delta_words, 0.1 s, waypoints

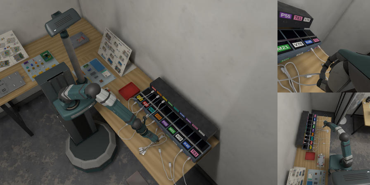R 60 1543 651, 7 99 10, 83 0 -56, 0, tips 18 38 107, 20 50 108, 7 45 65. Base. Camera 1703, -2 82 57, 100 3 0

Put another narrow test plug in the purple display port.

R right 53 up 30 near 11 tipaway 3 cw 3 tipright 2t500509495i500493495m500500498 B500500500
